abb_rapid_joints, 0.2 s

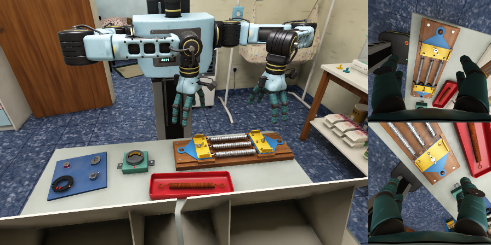R joints 101 21 -91 108 99 -89 128, 378 -1 146, 1 0 -100, 76 -65 0, 112, tips 19 -66 131, 19 66 131, -19 66 131, -19 -66 131. L joints 94 68 -86 119 95 -96 -119, 412 261 145, 1 0 -100, 99 16 1, 112, tips 19 66 131, 19 -66 131, -19 -66 131, -19 66 131. Torso joints 651. Base. Camera 997 -133 535, -81 15 -56, 19 98 -1
T_ROB_R: MoveAbsJ [100.5,20.6,-91.5,108.2,99.5,-88.7,128.0], vmax, fine, tool0;
T_ROB_R: g_MoveTo 111.7;
T_ROB_R: Set_thumb [18.5,-66.2,131.0];
T_ROB_R: Set_index [18.6,66.5,131.3];
T_ROB_R: Set_middle [-18.6,65.9,131.1];
T_ROB_R: Set_ring [-18.6,-66.0,131.0];
T_ROB_L: MoveAbsJ [94.5,68.0,-86.1,119.3,95.1,-95.8,-119.2], vmax, fine, tool0;
T_ROB_L: g_MoveTo 111.7;
T_ROB_L: Set_thumb [18.6,65.6,130.6];
T_ROB_L: Set_index [18.6,-66.1,131.2];
T_ROB_L: Set_middle [-18.6,-66.2,131.1];
T_ROB_L: Set_ring [-18.6,66.0,130.9];
Set_torso [651.1];
Set_base [0.0,0.0,0.0];

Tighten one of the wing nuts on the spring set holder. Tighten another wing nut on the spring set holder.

T_ROB_R: MoveAbsJ [101.8,22.5,-89.8,111.9,101.5,-90.3,128.5], vmax, fine, tool0;
T_ROB_R: Set_thumb [18.4,-66.1,130.8];
T_ROB_R: Set_index [18.6,67.0,130.9];
T_ROB_R: Set_middle [-18.6,65.7,131.4];
T_ROB_R: Set_ring [-18.6,-66.0,130.7];
T_ROB_L: MoveAbsJ [95.8,71.3,-84.6,121.6,97.3,-98.3,-118.4], vmax, fine, tool0;
T_ROB_L: Set_thumb [18.6,66.5,130.2];
T_ROB_L: Set_ring [-18.6,65.9,131.0];
Set_base [0.0,-0.1,0.0];
